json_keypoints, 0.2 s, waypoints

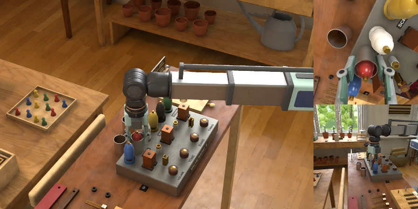R 715 340 92, 0 0 -100, -87 -50 0, 41. Base. Camera 132 1300 1204, 36 -67 -65, -89 -46 -1
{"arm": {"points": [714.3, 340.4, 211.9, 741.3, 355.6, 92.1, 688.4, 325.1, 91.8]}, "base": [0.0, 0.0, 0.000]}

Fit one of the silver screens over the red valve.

{"arm": {"points": [715.4, 340.9, 211.9, 745.8, 358.1, 91.7, 684.0, 322.6, 92.2]}}
